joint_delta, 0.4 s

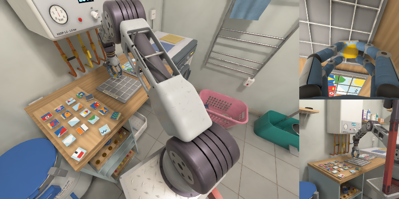R joints 0 57 62 -1 61 -38, 1017 -8 848, -1 -1 -100, 79 61 -1, 28, tips 18 -21 147, 18 23 147, -18 23 147, -18 -24 147. Torso joints 376. Base. Camera 291 148 1345, 56 -35 -75, -53 -85 0

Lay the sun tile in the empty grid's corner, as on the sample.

R514543412500539596485t500512496i500481494m500482494r500519494 B500500500
